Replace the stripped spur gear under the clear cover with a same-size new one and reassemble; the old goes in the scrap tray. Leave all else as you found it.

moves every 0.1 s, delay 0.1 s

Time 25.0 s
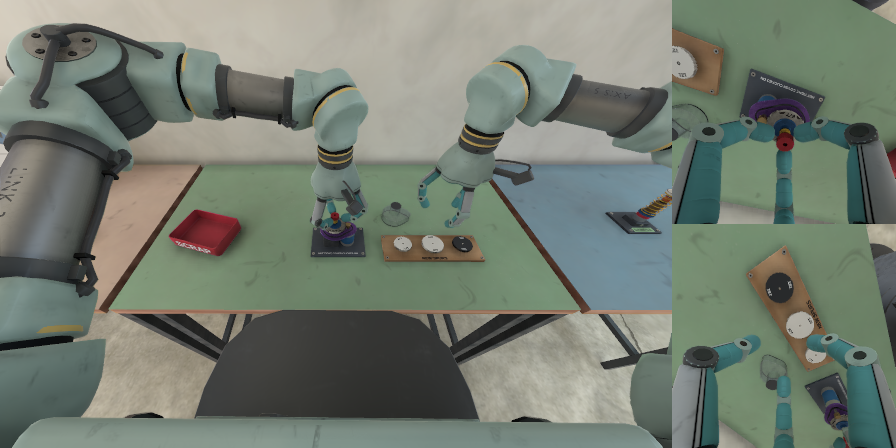C548 R558587337500600500413500450061t500461646i533519647m467519647e615532297 L498592335499600500436500423024t500520632i517490632m483490632e431522319 E500548

hold
L499499499500499500500t500495500i497502500m503502500
L499499499500497500500i496502500m504502500
L499499499500491500500t500495500m504502500
L499499499500483500500t500501500i496502500m504502500e499507502
L499499499500466500500t500502500i496502500m499500500
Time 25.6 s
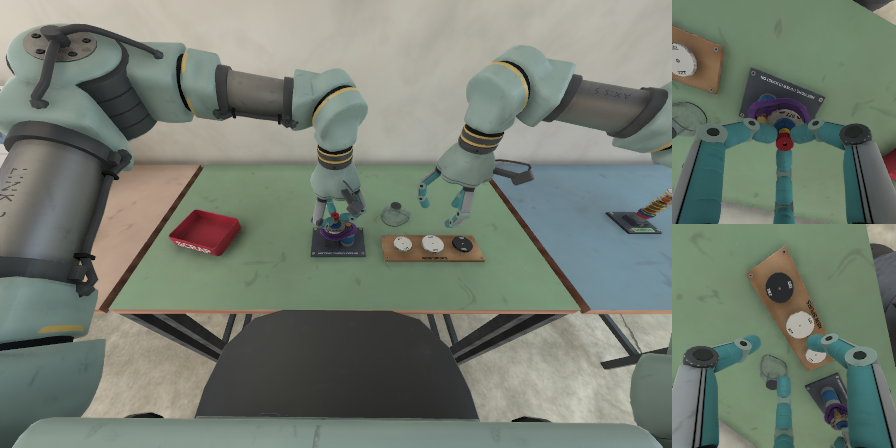C548 R558587337500600500413500450061t500461646i533519647m467519647e615532297 L498592335499600500439500421017t500516632i514492632m486492633e431522319 E500548

L499499499500449500500i496502500m499500500
L499498499500438500500t500497499i497501498m504502498
L498499499500435500500t500494497i494503495m508505495
L497499499500434500500t500492496i491504493m511507493
L498498499500434500500
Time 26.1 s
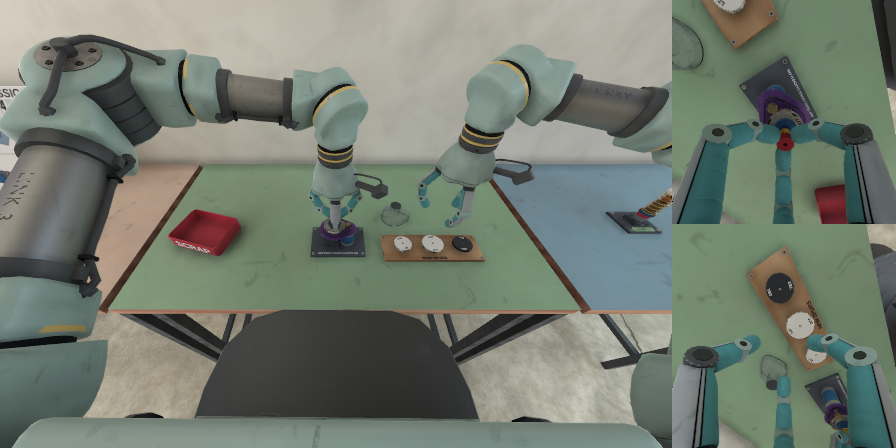C548 R558587337500600500413500450061t500461646i533519647m467519647e615532297 L498592335499600500511500401015t500516632i512494632m487491633e430524320 E500548

L498498498500434500500
L499498498500435500500
L499498498500435500500e498512503
L499498498500434500500
L499498498500434500500
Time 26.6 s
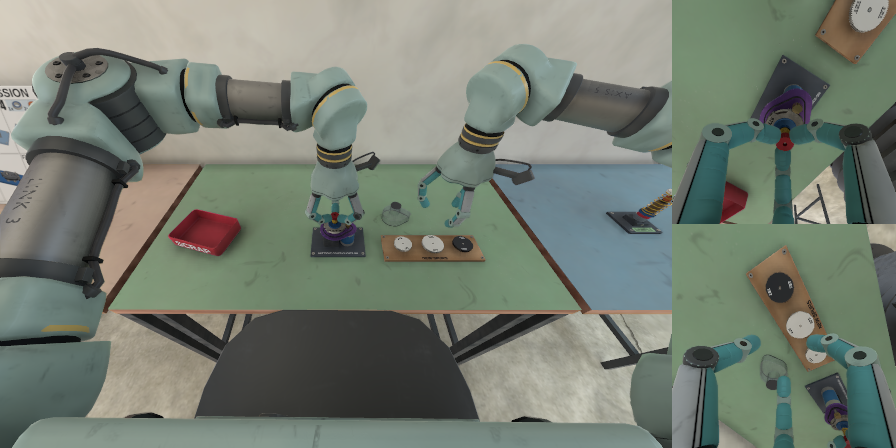C548 R558587337500600500413500450061t500461646i533519647m467519647e615532296 L498592335499600499591500459013t500516632i512494632m488491632e430528321 E500548

L499498498500434500500
L499498498500435500500
L499498498500434500500e499514503
L500498498500434500500
L500498498500434500500
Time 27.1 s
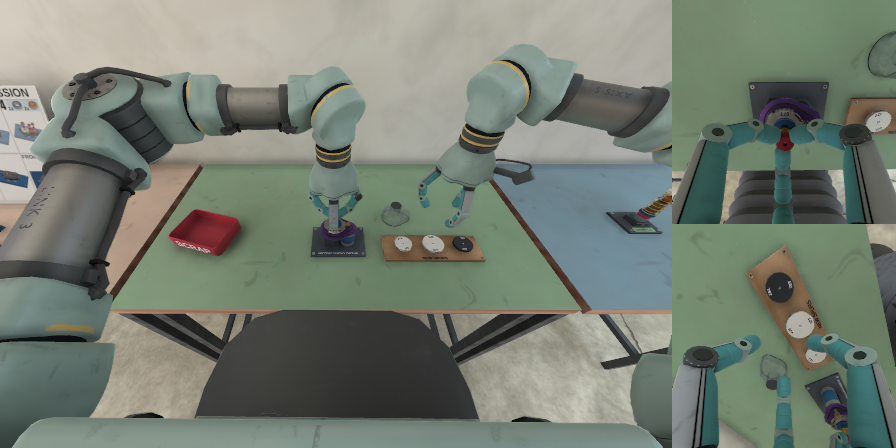C548 R558586337500600500413500450061t500461646i533519647m467519647e615532296 L498592335500600499581500558013t500515632i512494632m488491632e429533322 E500548

L500498498500435500500
L500498499500435500500e502516503
L500498499500434500500
L500498499500434500500
L500498499500434500500i491502494
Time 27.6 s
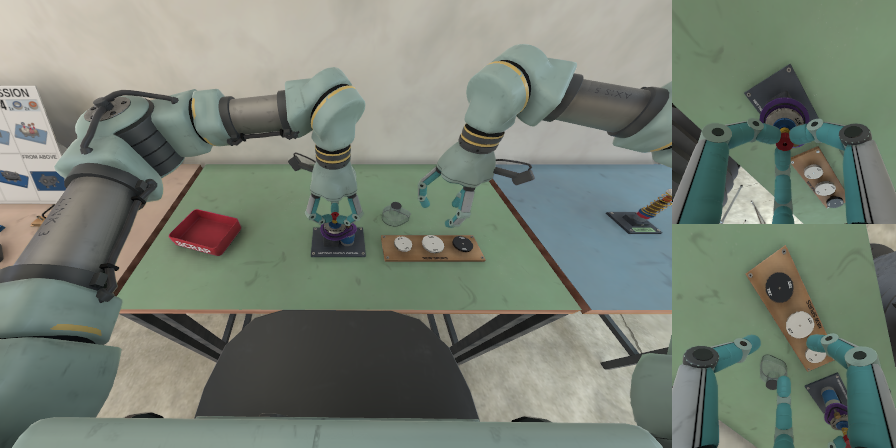C548 R558587337500600500413500450061t500461646i533519647m467519647e615532297 L498592335501600500490500600013t500515632i512494632m488491632e429540323 E500548

L500498500500435500500
L500498500500435500500
L500498500500434500500e505517502
L500498500499434500500
L499498500499434500500
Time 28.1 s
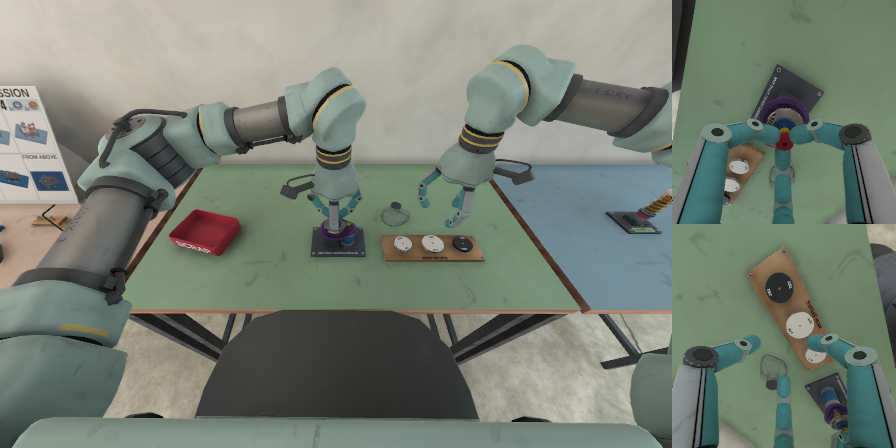C548 R558587337500600500413500450061t500461646i533519647m467519647e615532297 L498592335500600501409500542013t500515632i512494632m488491632e430547324 E500548

L499498501500435500500
L499498500500435500500
L499498500500440500500e505518500
Re499503502 L498498500500445500500
L498498500500457500500
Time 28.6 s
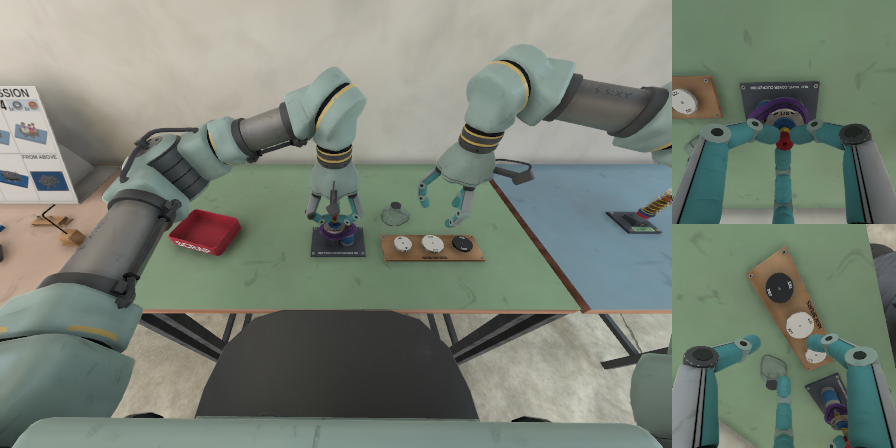C548 R558587337500600500413500450061t500461646i533519647m467519647e615532297 L498593335500600500417500444013t500515632i513494632m488492632e432555325 E500548

L499499500500475500500
hold
hold
hold
hold
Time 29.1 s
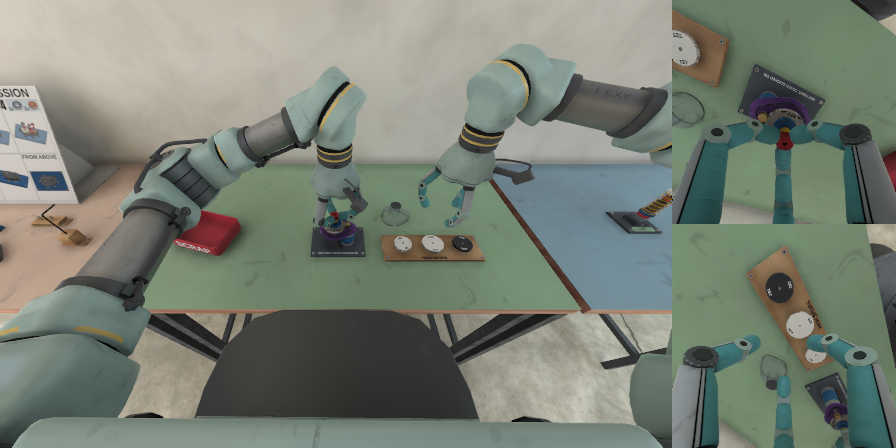C548 R558586337500600500413500450061t500461646i533519647m467519647e615533297 L498592335499600500445500417013t500516632i513494632m488492632e434559325 E500548

Lt500497498i495501497m505503497
L498498500500503500500t500499500i499500500m501500500
L498498500500509500500t500501500i501499500m499499500
L499498499500519500500t500503500i502499500m498499500
L499499499501536500500t500504499i503498499m497498499
L499499499501552500500
L499499498500562500500t500501500m497499500
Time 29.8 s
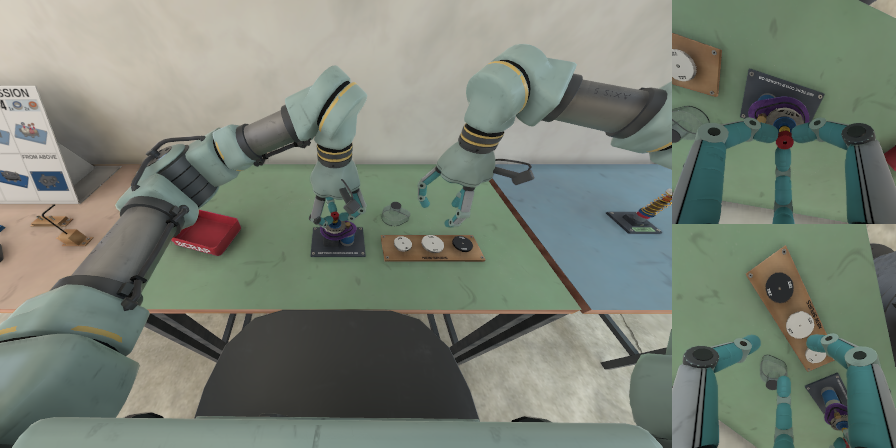C548 R558587337500600500413500450061t500461646i533519647m467519647e615533297 L498592335499600500428500431019t500519632i515492632m486491632e434557325 E500548

L499499498500566500500i501499501
L499499498500566500500t500500501i501499501m498500501
L499499498500566500500i501499501
L499498498500565500500m499500500
L499499499500565500500
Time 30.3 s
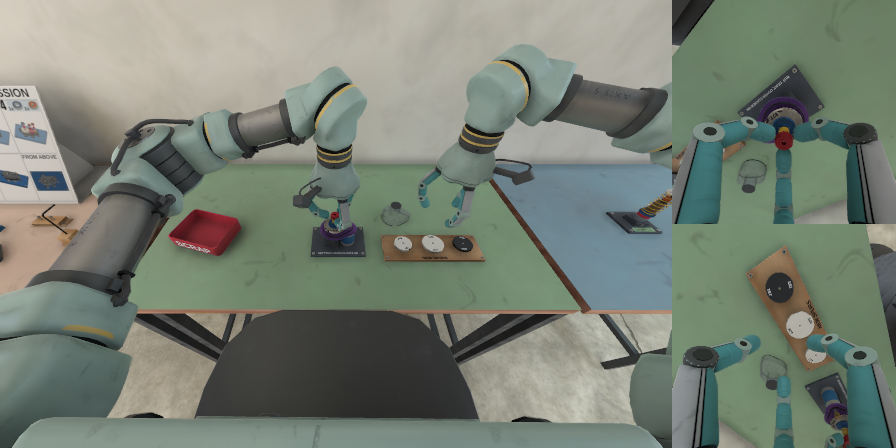C548 R558587337500600500413500450061t500461646i533519647m467519647e615533297 L498592335500600500403500525024t500520632i517491632m483490633e431549324 E500548

L499499499500565500500
L499499499500566500500i500499500
L499498498500566500500e497487498
L499498498500565499500
L499499499500565499500
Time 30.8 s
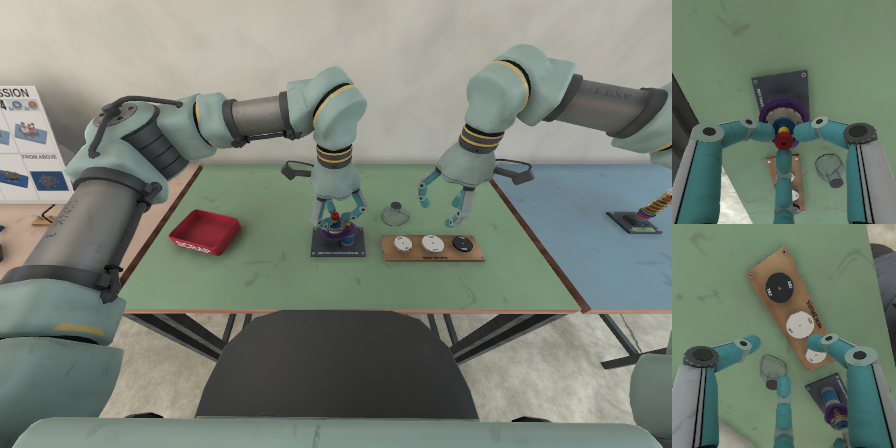C548 R558587337500600500413500450061t500461646i533519647m467519647e615533297 L498592335500600500473500596024t500520633i517490633m483490632e429541323 E500548

L498499499501565500500
L498499499501566500500
L499498499501566500500
L499499499500566500500
L499499499500565500500e500491498
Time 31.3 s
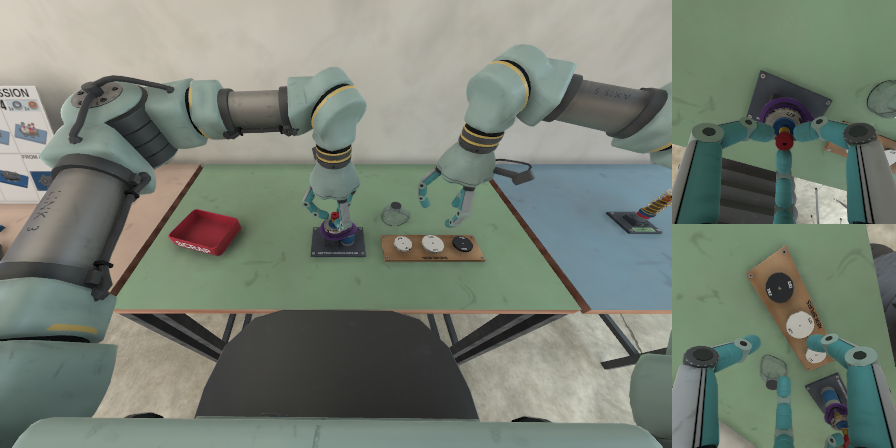C548 R558587337500600500413500450061t500461646i533519647m467519647e615533297 L498592335500600500569500572025t500520633i517490633m483490632e429534322 E500548

L499499499500565500500
L499499499500566499500
L499498499500566500500
L499498499500566500500
L500498499501565500500
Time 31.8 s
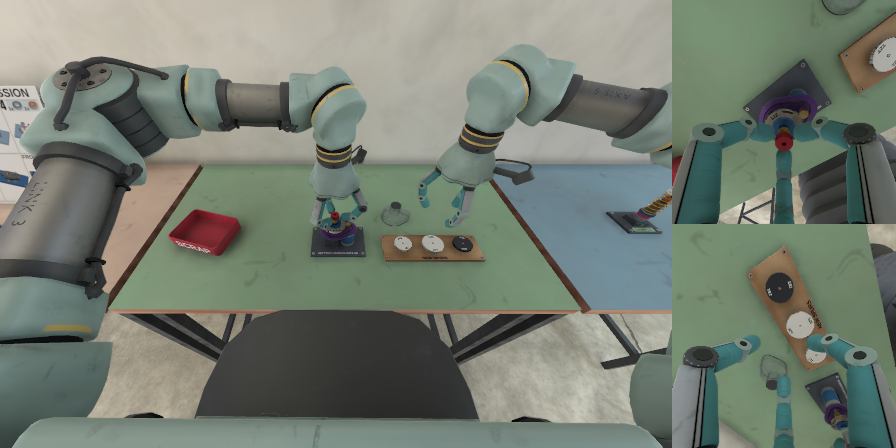C548 R558587337500600500413500450061t500461646i533519647m467519647e615533297 L498592335500600499597500477025t500520633i517490633m483490632e429529321 E500548

L499499499500565499500
L499499499500566499500
L499499500500566500500e501496499
L499499499501566500500
L500499499501565500500
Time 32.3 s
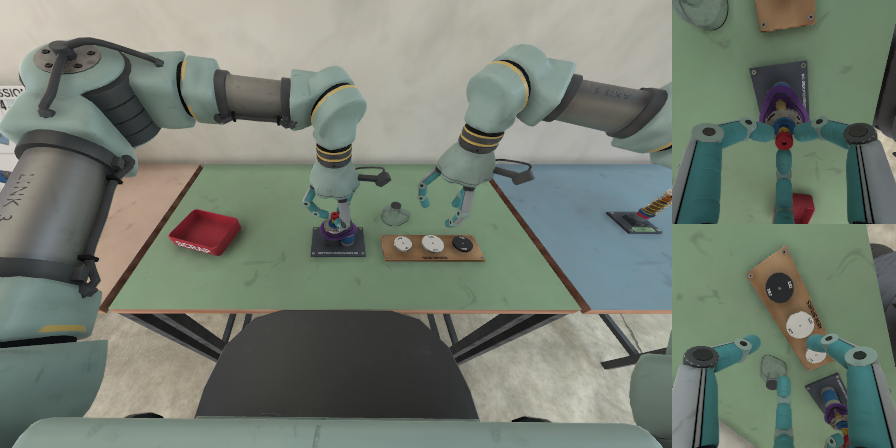C548 R558587337500600500413500450061t500461646i533519647m467519647e615533297 L498592335500600500529500404025t500520633i517490633m483490632e430525320 E500548

L500498499500565500500
L500499498500560500500
L499499499500541500500
hold
L498498499500505500500
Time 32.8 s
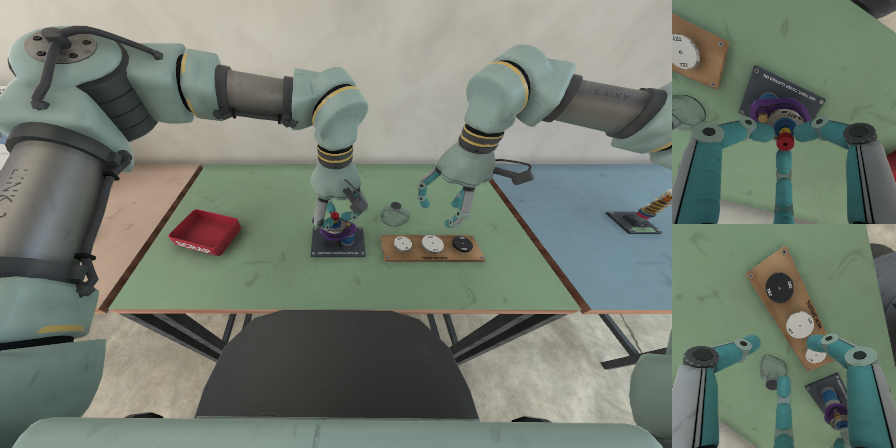C548 R558587337500600500413500450061t500461646i533519647m467519647e615533297 L498592335500600500439500420025t500520633i517490633m483490632e431522319 E500548

L499499499
hold
Lt500496500i497502500m503502500
L499499499500499500500t500495500i496503500m504502500
L499499499500497500500t500495500i496503500m504502500
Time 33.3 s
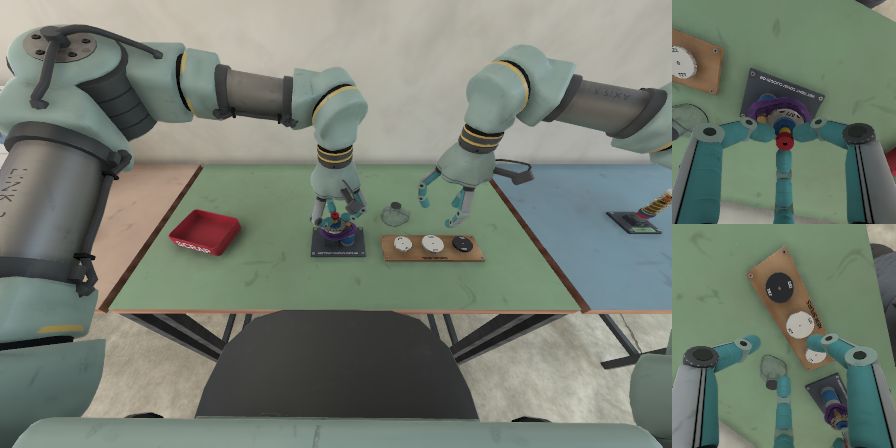C548 R558587337500600500413500450061t500461646i533519647m467519647e615533297 L498592335499600500436500423021t500518633i516490633m484491632e431522319 E500548

L499499499500491500500t500501500i496503500m504503500
L499498499500483500500i496502500m504503500
L499498499500465500500t500499499i498501499m501501499
L499499498500449500500t500495498i495502496m505503496
L498499498500438500500t500492496i491504493m508505493
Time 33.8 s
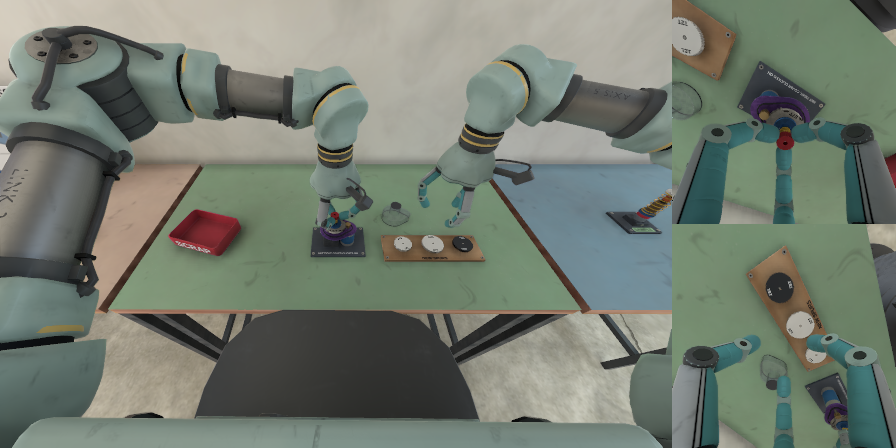C548 R558587337500600500413500450061t500461646i533519647m467519647e615533297 L498592335499600500462500408016t500517633i513493633m487492633e431522319 E500548

L498499499500435500500t500492496i490505493m510506493e498513504
L499498499500434500500m509506493
L499498499500434500500t500494496
L499498498500435500500
L499498498500435500500
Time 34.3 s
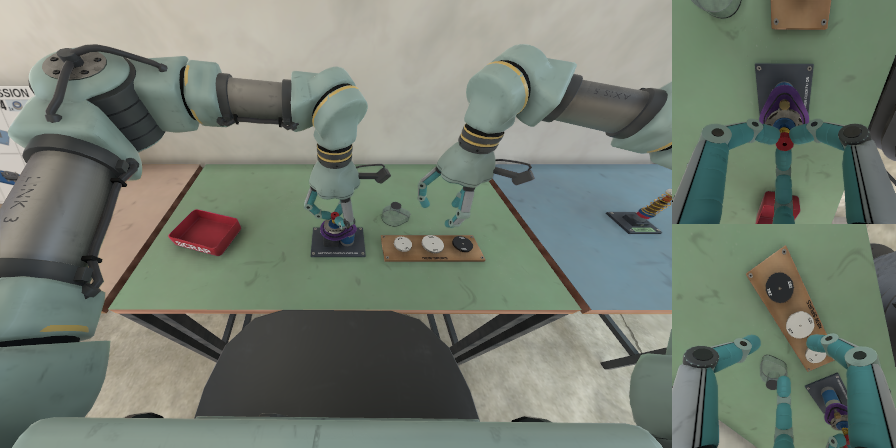C548 R558587337500600500413500450061t500461646i533519647m467519647e615533297 L498592335499600499559500419013t500515632i512493632m488492632e430526320 E500548

L499498498500434500500
L499498498500434500500
L499498498501434500500
L499498498500435500500
L499498498500434500500
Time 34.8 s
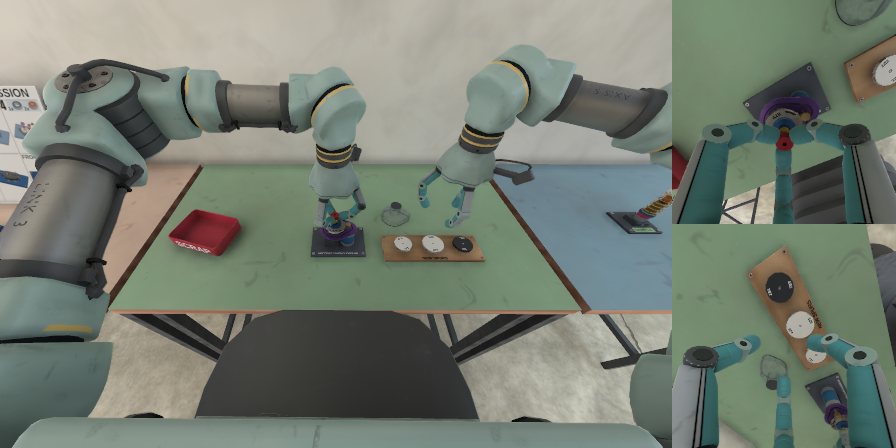C548 R558587337500600500413500450061t500461646i533519647m467519647e615533297 L498592335500600500599500511013t500515632i512493632m488492632e429530321 E500548

L499498499500434500500e500514503
L500498499500434500500
L500498499500435500500
L500498499500435500500
L500498499500434500500
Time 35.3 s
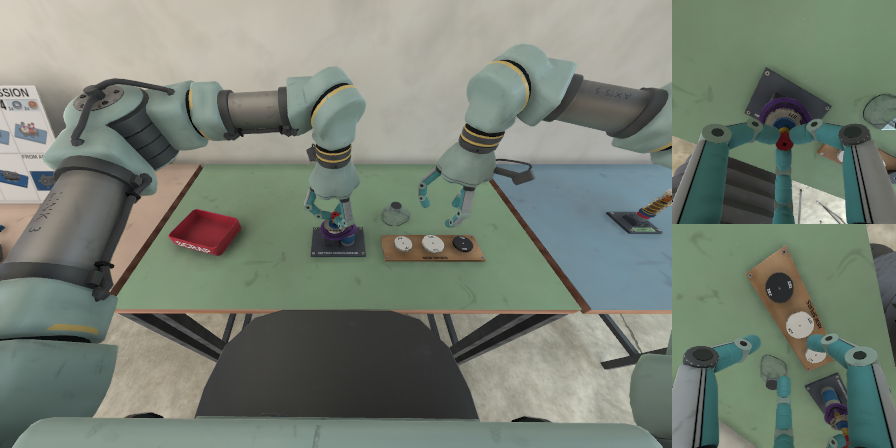C548 R558586337500600500413500450061t500461646i533519647m467519647e616533297 L498592335500600500541500591013t500515632i512493632m488492632e429536322 E500548

L500498499500434500500i491504494m509505494e502517503
L500498499500434500500
L500498499500435500500
L500498499500435500500
L499498500500434500500
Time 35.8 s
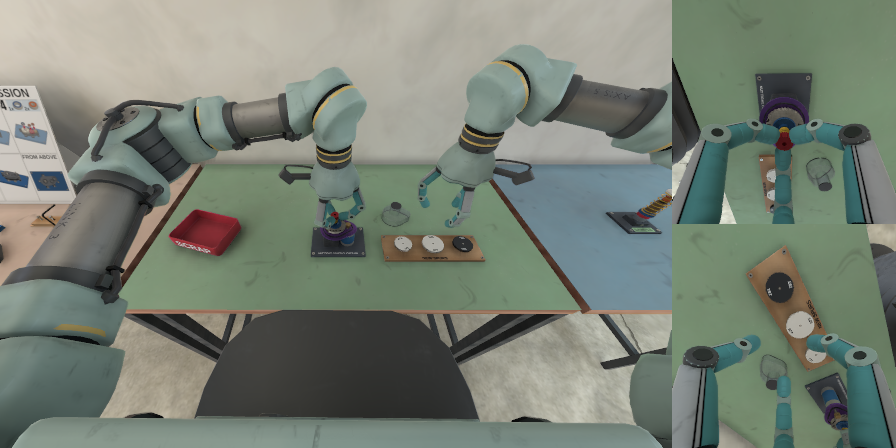C548 R558587337500600500413500450061t500461646i533519647m467519647e615533297 L498592335500600500442500582013t500515632i512493632m488492632e429543324 E500548

L499498500499434500500
L499498500499434499500
L499498500500434500500e506520502
L499498500500434500500i490503494m508505495
L499498500500435500500
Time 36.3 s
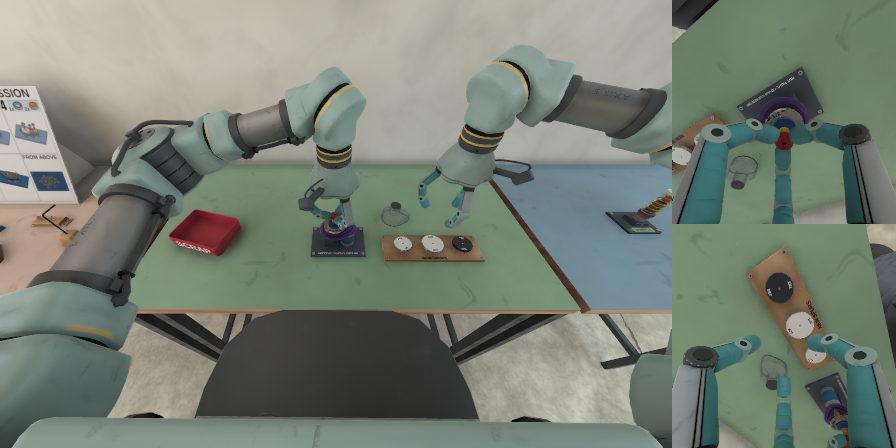C548 R558587337500600500413500450061t500461646i533519647m467519647e615533297 L498592335500600500400500491013t500515632i513493632m488492632e431550324 E500548

L499498500500441500500
L499498500500446500500
L499498500500458500500
L499498500500475500500
L499498500500490500500
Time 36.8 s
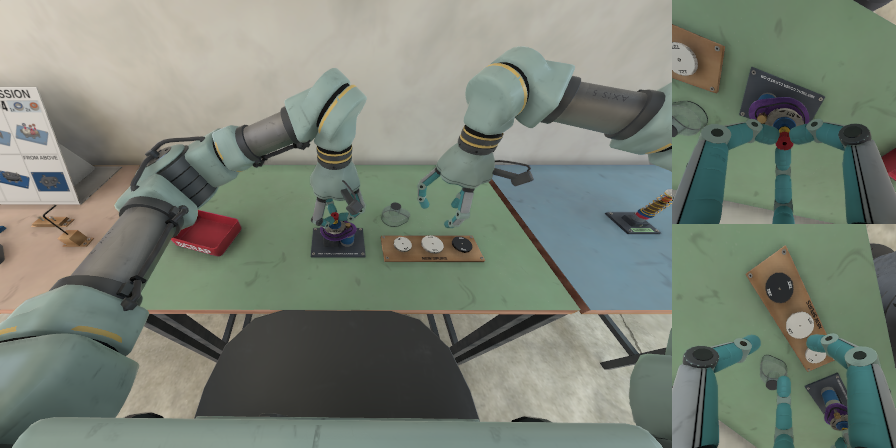C548 R558587337500600500413500450061t500461646i533519647m467519647e615533297 L498593335500600500441500419013t500515632i512493632m488492632e434558325 E500548

hold
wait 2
Lt500496498i494502497m505503497
L499498500500503500500t500499500i499500500m501500500
L499498500500510500500t500501500i501499500m499499500
L499499499500519500500t500503499i502499499m498499499
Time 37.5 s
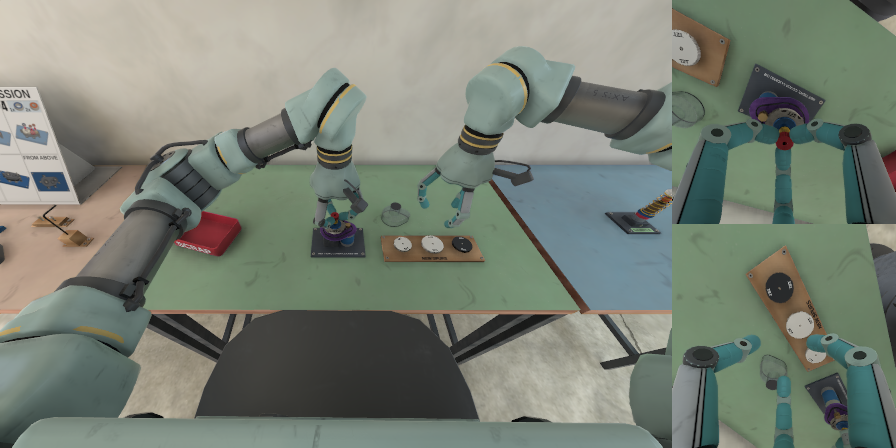C548 R558587337500600500413500450061t500461646i533519647m467519647e615533297 L498592335500600500445500417014t500516632i513493633m488492633e434560325 E500548

L499499499501537500500t500504499i503498499m497498499
L499499499501552500500
L499498498500563500500i503498500m497498500
L499498498500565500500
L499498498500566500500t500500501
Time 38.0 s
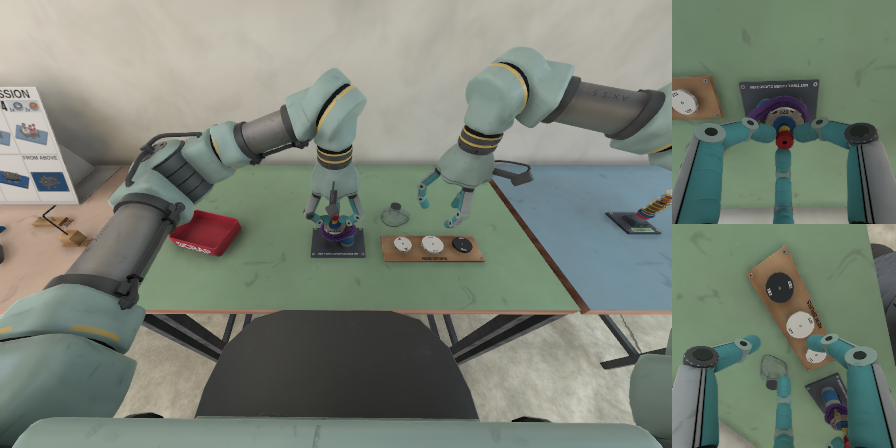C548 R558587337500600500413500450061t500461646i533519647m467519647e615533297 L498592335500600500407500463023t500520632i516491632m484490632e432555324 E500548

L499499498500565500500m499500501
L499499498500565500500
L499499499500565500500
L498498499501566500500
L498498499501566500500
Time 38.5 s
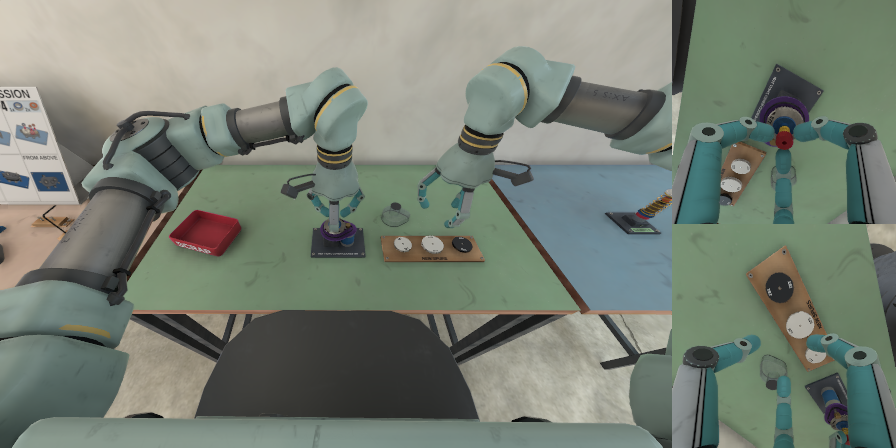C548 R558587337500600500413500450061t500461646i533519647m467519647e615533297 L498592335500600500421500561025t500520633i518490632m483489633e430546324 E500548

L499498498500566499500e498488498
L499499498500565500500
L499499499500565500500
L499498499501565500500
L499498499500566500500
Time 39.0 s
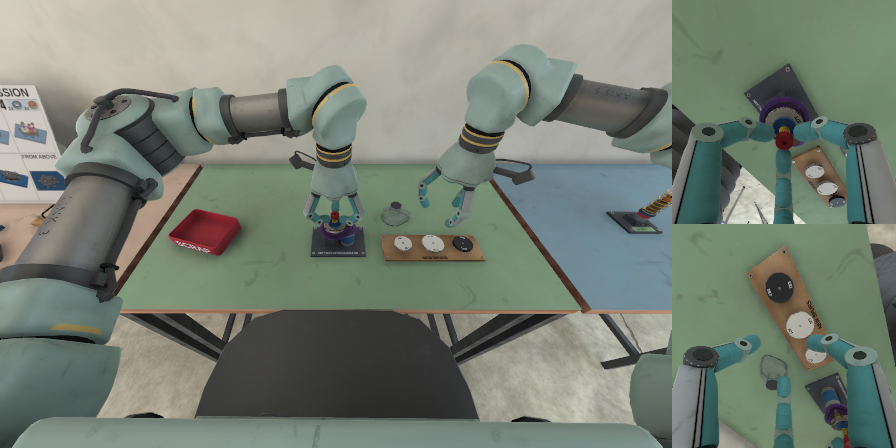C548 R558586337500600500413500450061t500461646i533519647m467519647e615533297 L498592335500600500513500599025t500520633i518490632m483489633e429538323 E500548

L499499499500566500500
L499499499500566500500
L499499499500565499500e500491498
L499498499500565499500
L499498500501565499500
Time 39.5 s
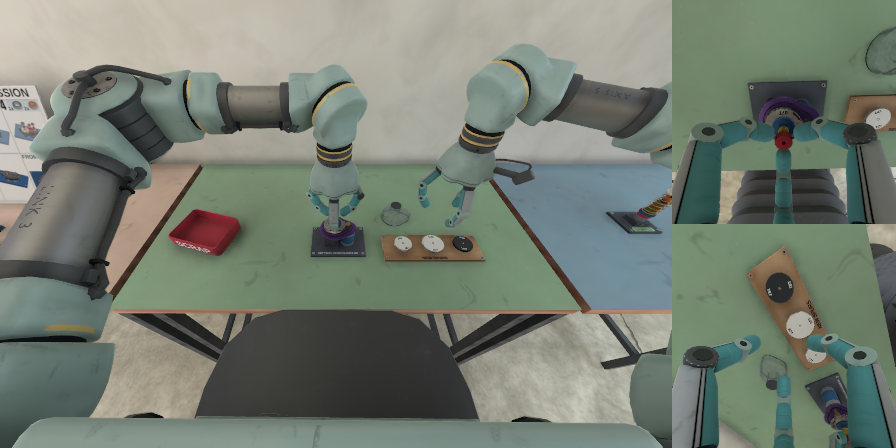C548 R558586337500600500413500450061t500461646i533519647m467519647e615533297 L498592335500600499592500538025t500520633i518490632m483489633e429531322 E500548

L499498500501566500500
L499499499501566500500
L499499499500566500500e502494499
L499499499500566500500
L499499499500566500500
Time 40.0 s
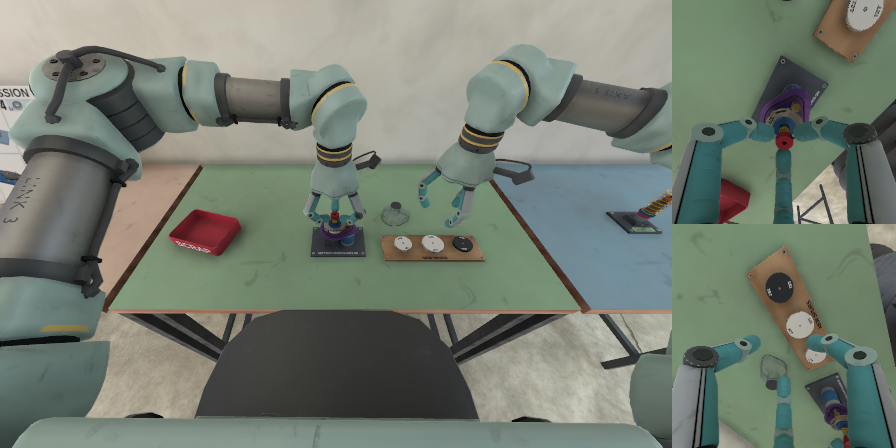C548 R558587337500600500413500450061t500461646i533519647m467519647e615533297 L498591335500600500580500439025t500520633i518490632m483489633e430527320 E500548

L499498499501565500500
L500498499500565500500
L499499498500565500500
L500499499500565500500
L499499499500560500500
